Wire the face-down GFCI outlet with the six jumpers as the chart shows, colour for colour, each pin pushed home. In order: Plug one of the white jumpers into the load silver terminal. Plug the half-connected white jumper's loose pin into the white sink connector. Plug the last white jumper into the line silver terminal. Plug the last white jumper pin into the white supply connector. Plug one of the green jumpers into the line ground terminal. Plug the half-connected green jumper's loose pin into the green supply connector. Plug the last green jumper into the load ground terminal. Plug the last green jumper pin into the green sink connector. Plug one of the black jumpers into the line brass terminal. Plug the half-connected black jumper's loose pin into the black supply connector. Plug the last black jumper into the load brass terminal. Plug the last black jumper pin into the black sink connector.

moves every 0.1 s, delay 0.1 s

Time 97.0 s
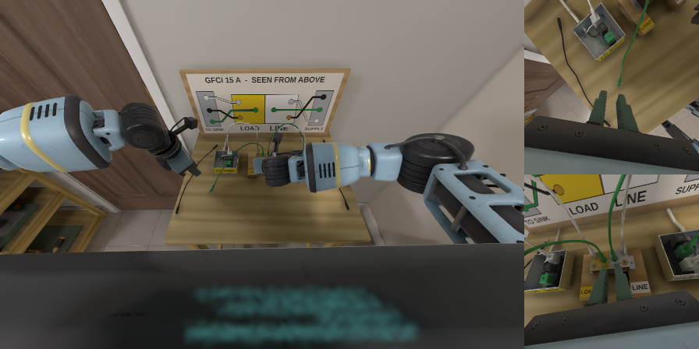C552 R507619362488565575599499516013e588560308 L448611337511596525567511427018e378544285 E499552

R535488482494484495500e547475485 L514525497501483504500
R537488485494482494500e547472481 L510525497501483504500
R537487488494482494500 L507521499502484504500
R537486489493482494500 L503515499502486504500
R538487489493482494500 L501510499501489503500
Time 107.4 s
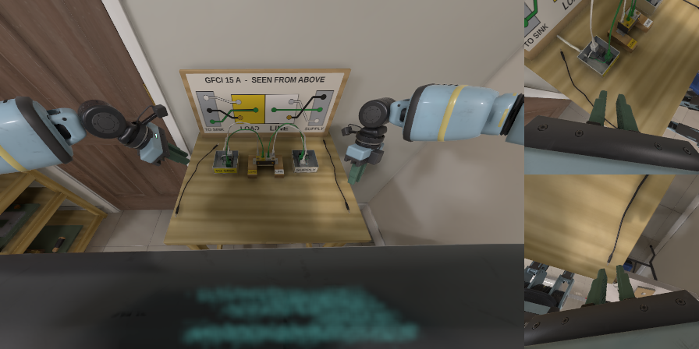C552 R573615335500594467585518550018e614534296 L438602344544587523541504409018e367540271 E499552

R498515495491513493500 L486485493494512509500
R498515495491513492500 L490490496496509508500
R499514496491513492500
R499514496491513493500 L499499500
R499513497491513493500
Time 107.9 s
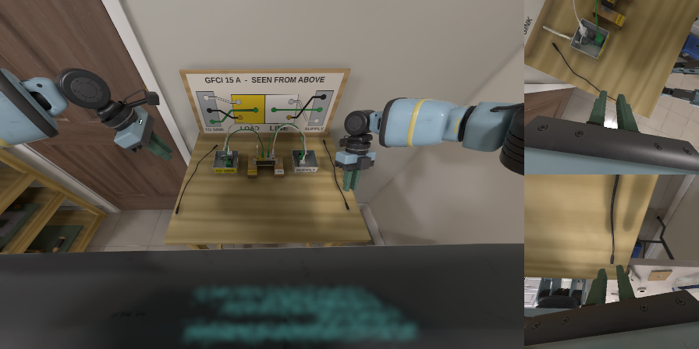C552 R572624333503586449597510522018e605543302 L431594341533594508523500403018e368535273 E499552

R499511497491513492500
R499508498492511493500
R500505499494508496500
R500502500497504498500
hold
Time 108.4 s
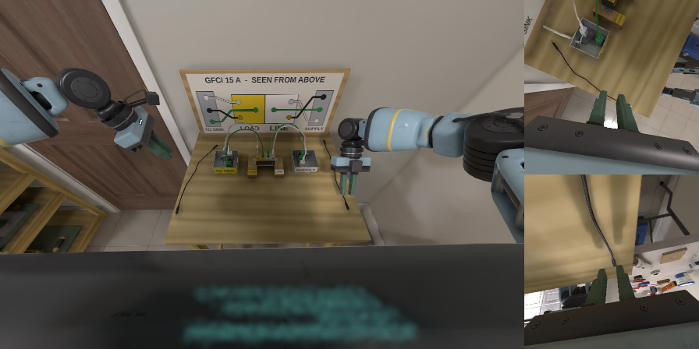C552 R572628332501578437600501502018e599549305 L431594341533594508523500403018e368535273 E499552

hold
hold
R502505490
R503509482
R503513482500499499500e514506492
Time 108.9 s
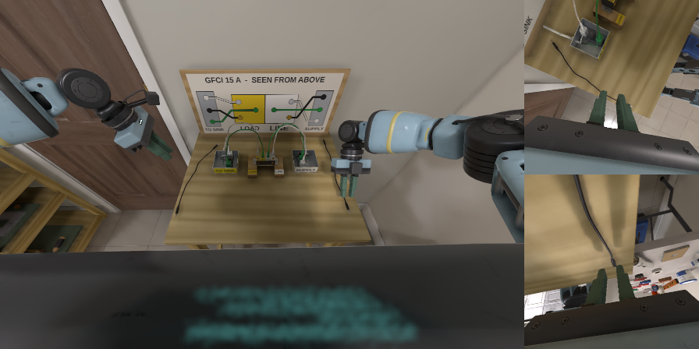C552 R572630329500577437600500501018e600549305 L431594341534594508523500403018e368535273 E499552

R502514487e508509495
R501513493e502507498
R501508498 L500499500500501500500
L500501500
L500501500
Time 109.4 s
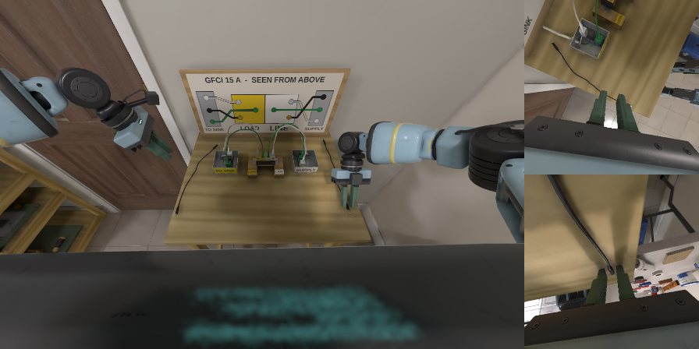C552 R573636324502577437600499502018e604552303 L431594341534594508522500403018e368535273 E499552

hold
hold
R500501500500500500482
hold
hold
hold
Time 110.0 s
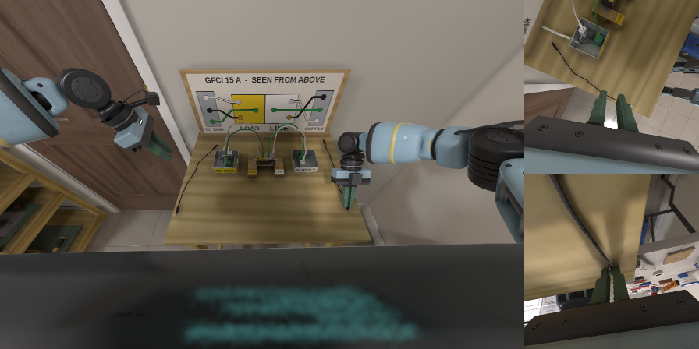C552 R573636324501577437600500502007e604552303 L431594341534594508522500403018e368535273 E499552

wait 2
R500493500504502502500
R497484499509505503500
R487475496513507505500
R477472491514509506500
R467475488515510507500
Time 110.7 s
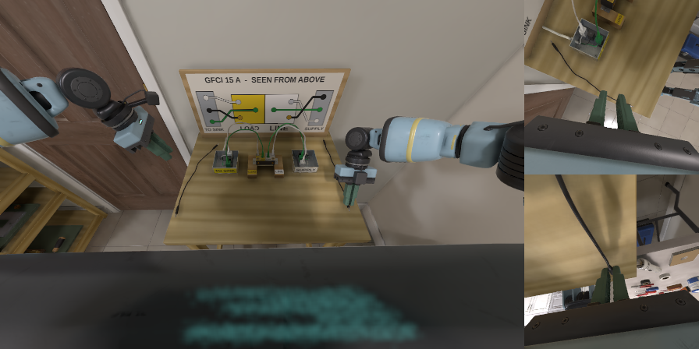C552 R570630323494584446600504496007e612546298 L431594341534594508522500403018e368535273 E499552

R462483486515510507500e519484483
R459489485515510506500e513487487
R460491485515510506500e509491491
R459489488516509506500e505491494
R460485492516509506500e500490499
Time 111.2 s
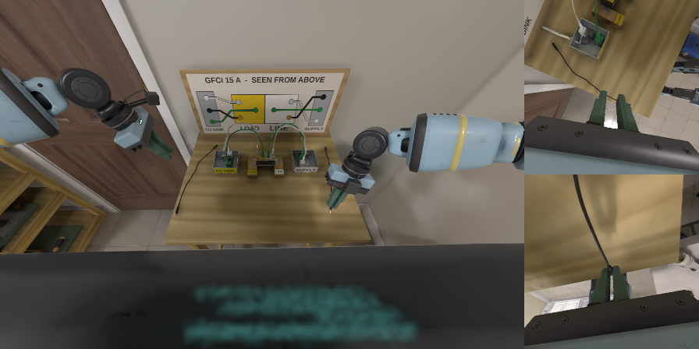C552 R551620315476594475596519481007e622538289 L431594341534594508522500403018e368535273 E499552

R461477499517509505500
R464475502516508504500
R468469509517507504500
R473467512517507504500
R477465516518507503500
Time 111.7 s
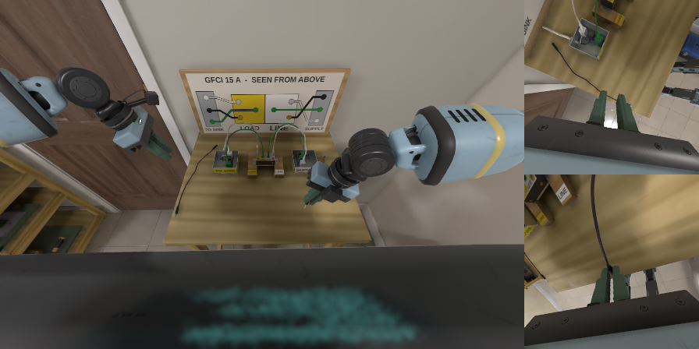C552 R529606315466593512590537475007e618529291 L431593340534594508522500403018e368535272 E499552

R480464519519506501500e487482506
R480465522519505500500e483481509
R480467524519504499500e480483511
R481476529518503497500e476491515
R481482535519502496500e472493516
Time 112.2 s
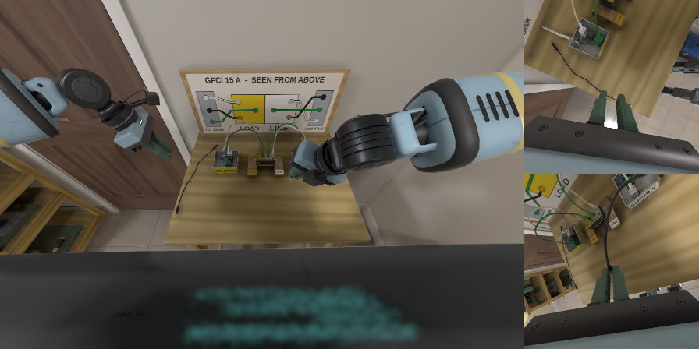C552 R519590324467584543587545481007e611522295 L431594340534594508522500403018e368536273 E499552

R485500537518501494500e471502518
R489516537518500492500e471513520
R493527534517499490500e472520520
R496532530515498489500e473522517
R498533529513497487500e473520514
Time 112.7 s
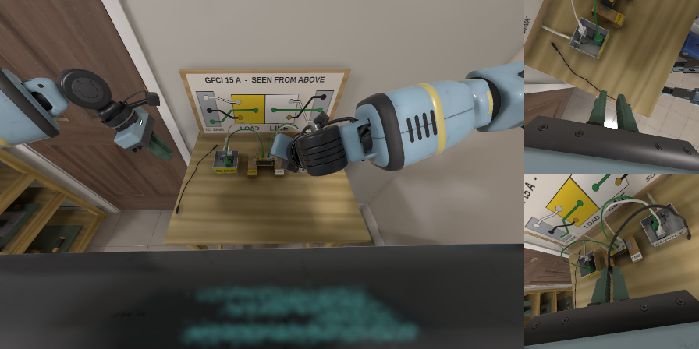C552 R511591343476568569592538494007e595525305 L431594340534594508522500403018e368536273 E499552

R498533530510495484500e472517512
R498530533506494483500e472511510
R497524535503494483500e472505508
R498517531500494486500
R498511524498495489500e487504503
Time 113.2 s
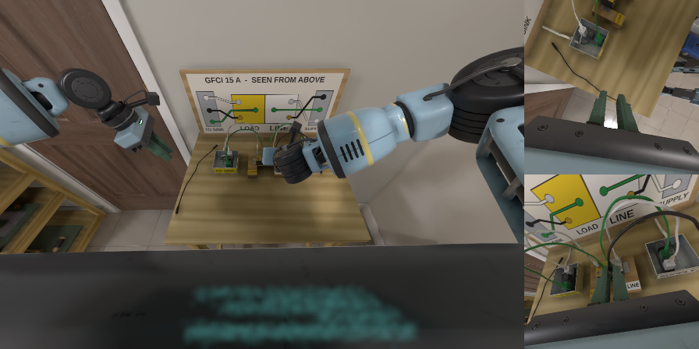C552 R509607362487561578599511508007e580532311 L431594341533594508522500403018e368535273 E499552

R500508515498498494500e495509502
R500507507e500512501
R501505502e502508501
Re501502500
hold
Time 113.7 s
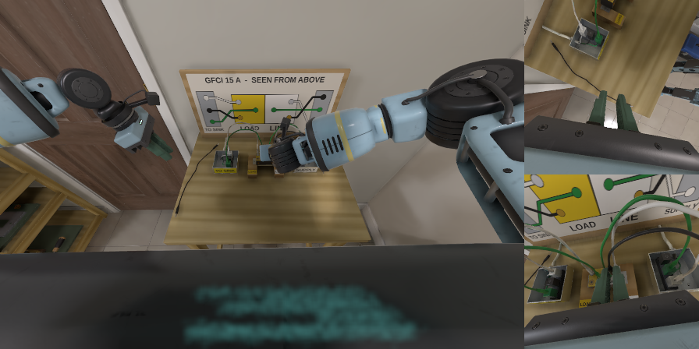C552 R508611369490563577599501512007e577536312 L431594341534594508522500403018e368535273 E499552

hold
hold
hold
hold
hold
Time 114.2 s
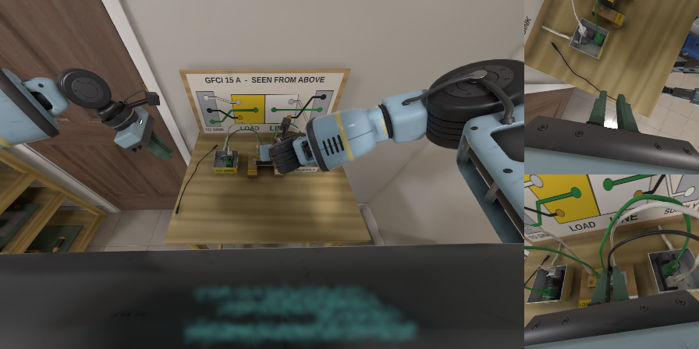C552 R509611369490563577599501511007e577536312 L431594341534594508522500403018e368536273 E499552

hold
hold
hold
R502508499499500499500
R503514499
